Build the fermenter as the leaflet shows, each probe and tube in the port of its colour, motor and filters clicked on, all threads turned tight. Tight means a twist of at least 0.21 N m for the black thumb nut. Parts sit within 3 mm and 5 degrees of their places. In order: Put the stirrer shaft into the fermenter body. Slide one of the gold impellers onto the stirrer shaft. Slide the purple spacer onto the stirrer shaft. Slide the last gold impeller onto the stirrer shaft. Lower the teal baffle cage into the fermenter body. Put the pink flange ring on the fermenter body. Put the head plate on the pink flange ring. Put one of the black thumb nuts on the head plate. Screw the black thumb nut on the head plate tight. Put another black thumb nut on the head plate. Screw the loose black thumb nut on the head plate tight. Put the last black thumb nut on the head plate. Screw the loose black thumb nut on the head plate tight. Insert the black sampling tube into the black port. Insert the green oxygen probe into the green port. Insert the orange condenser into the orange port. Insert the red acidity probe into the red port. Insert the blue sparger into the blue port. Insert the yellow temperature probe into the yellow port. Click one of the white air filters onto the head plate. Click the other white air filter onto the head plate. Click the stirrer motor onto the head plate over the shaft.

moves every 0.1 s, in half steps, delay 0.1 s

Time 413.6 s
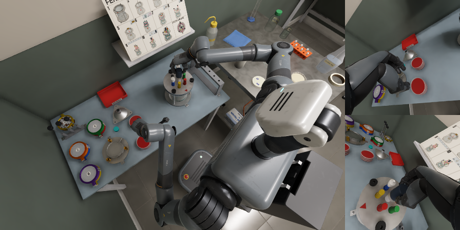C567 R510692407499600501401499517031t516522623i526570624m506570625r486542556e623641389 L462697318498600500579502439037t517480624i526427625m506427625r487460566e493694225

R502518499
hold
R500502500
hold
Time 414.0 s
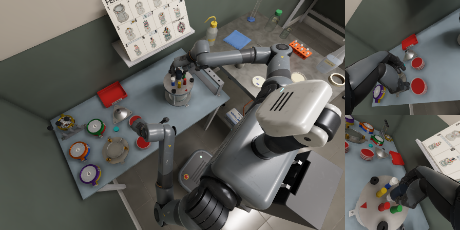C567 R510696407498600502401498517031t516522623i526570624m506570625r486542556e623643388 L462697318498600500579502439037t517480624i526427625m506427625r487460566e493694225

hold
hold
hold
hold
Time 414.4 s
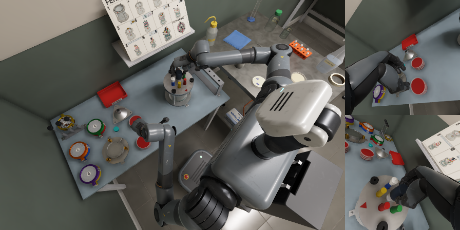C567 R510696407498600502401498517031t516522623i526570624m506570625r486542556e623643388 L462697318498600500579502439037t517480624i526427625m506427625r487460566e493694225

hold
R500508500t504531490i499483495m500484493
R499516498t506544481i498475492m500477490r500500501
R501520497t506546479i498474491m500476489
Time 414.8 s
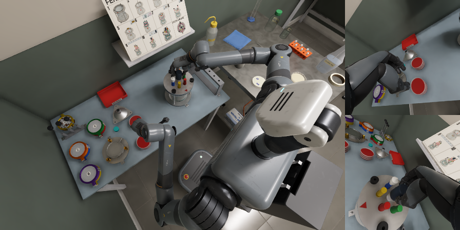C567 R510697407498600503401498517031t517522623i526570624m506570624r486542556e623643388 L462697318498600500579502439037t517480624i526427625m506427625r487460566e493694225

R502526499t507547478i498474491m500475489
R502534499
R503540501
R503540501
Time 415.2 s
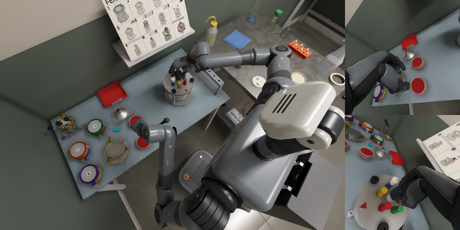C567 R510698407497600504401496517030t516523623i526570624m506570624r486542557e623645388 L462696317498600500579502439037t517480624i526427625m506427625r487460566e493694225

hold
hold
R503526501
R501512502
R501500502
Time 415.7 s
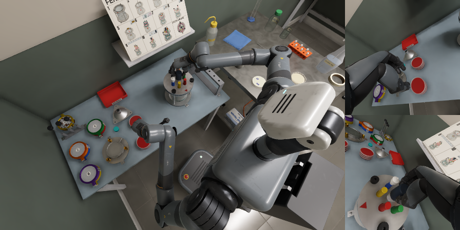C567 R510698407498600503401497517030t516523623i526570624m506570624r486542557e623645388 L462697317498600500579502439037t517480624i526427625m506427625r487460566e493694225

R502490499
R502488499
hold
hold
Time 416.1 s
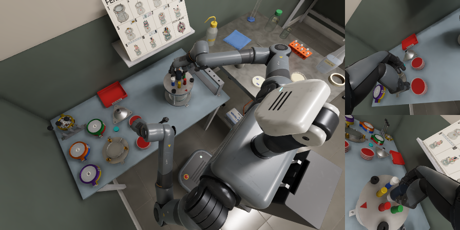C567 R510697407499600502401498517030t516523623i526570625m506570625r486542557e623644388 L461697318498600500579501439037t517480624i526427625m506427625r487460566e493694225

Rt504537486i498480494m500481493
Rt501513497i499493499m500493498
Rt500499500i500501500m500501500
Rt500499500i500501500
Rt500499500i500501500m500501500
Rt500499500i500502500m500502500
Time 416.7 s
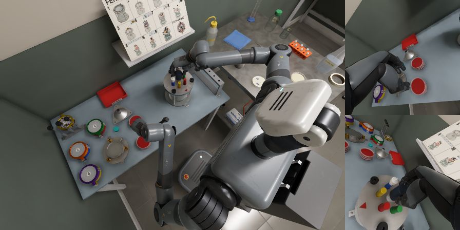C567 R509696407498600503401497517035t516520624i526572625m506571625r486542557e623643388 L461697318498600500579502439037t517480624i526427625m506427625r487460566e493694225

Rt500494499i500505499m500505499r500499501
Rt501494500i501507499m500507499r500499505
Rt501496500i501505500m500505499r500498506
Rt501500500i500501500m500501500r500498506
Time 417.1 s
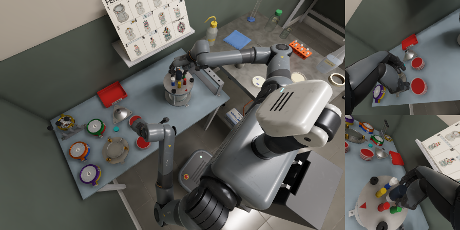C567 R510696407498600502401498517044t516516623i526576624m506576625r487542558e623643388 L462697318498600500579502439037t517480624i526427625m506427625r487460566e493694225

Rt500501500r500499505
Ri500498500
Rr500500502
Rt500501500r500500501
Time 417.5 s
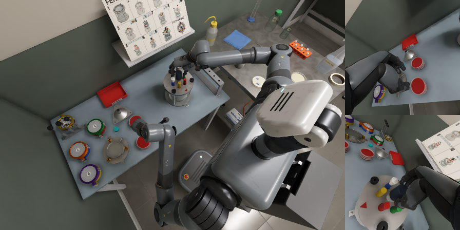C567 R510696407498600502401498517045t517516623i526578624m506577624r487540565e623643388 L462697318498600500579502439037t517480624i526427625m506427625r487460566e493694225

Rr500500501
R500496500
R500476500
R499452498
R501436495
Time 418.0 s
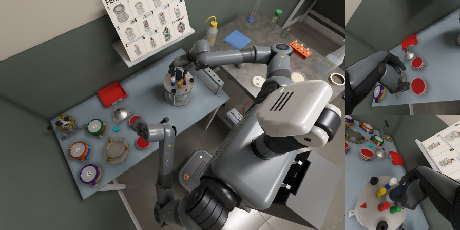C567 R510694407498600502401498517044t517516623i526577625m506577624r487540567e623642388 L462697318498600500579502439037t517480624i526427625m506427625r487460566e493694225

R505428485
R515430463
R524440443
R529460443e530442484
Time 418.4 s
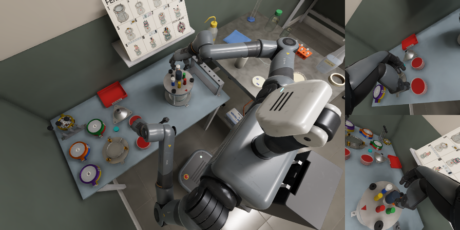C567 R511679403498600503401498517044t517516623i526577625m506577624r487540567e626634388 L461697318498600500579502439037t517480624i526427625m506427625r487460566e493694225

R525480452e527444484
R514494473e514466489
Re501494497
hold
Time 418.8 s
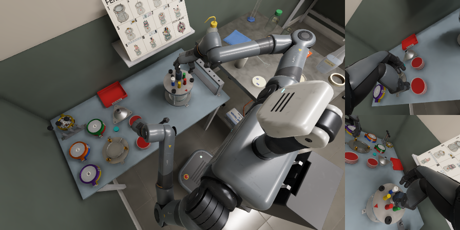C567 R516674393498600503402498517044t517516623i526577625m506577624r487540567e631623385 L462697318498600500579502439037t517480624i526427625m506427625r487460566e493694225

hold
hold
hold
hold
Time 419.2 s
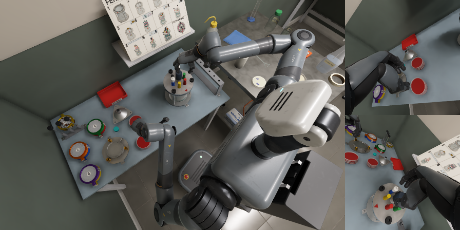C567 R516674393498600502401498517044t517516623i526577625m506577624r487540567e631623385 L462697318498600500579502439037t517480624i526427625m506427625r487460566e493694225

hold
R500500500
hold
hold
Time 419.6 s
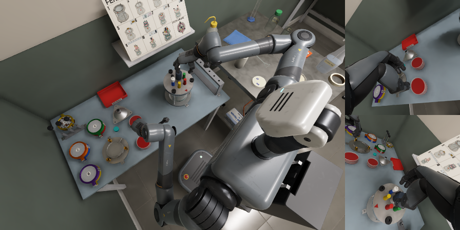C567 R516674393498600502401498517044t517516623i526577625m506577624r487540567e631623385 L462697318498600500579502439037t517480624i526427625m506427625r487460566e493694225

hold
hold
hold
hold
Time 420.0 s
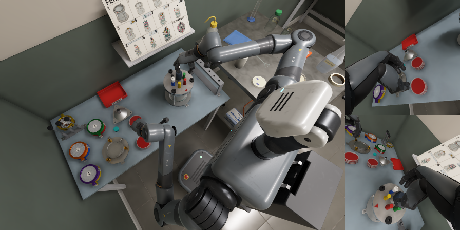C567 R516674393498600502401498517044t517516623i526577625m506577624r487540567e631623385 L462697318498600500579502439037t517480624i526427625m506427625r487460566e493694225

hold
hold
hold
hold
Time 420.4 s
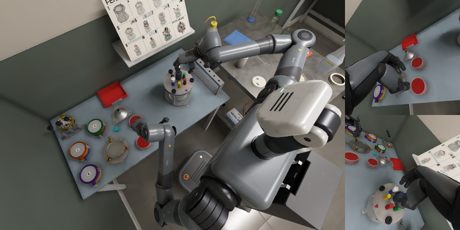C567 R516674393498600502401498517044t517516623i526577625m506577624r487540567e631623385 L462697318498600500579502439037t517480624i526427625m506427625r487460566e493694225

done
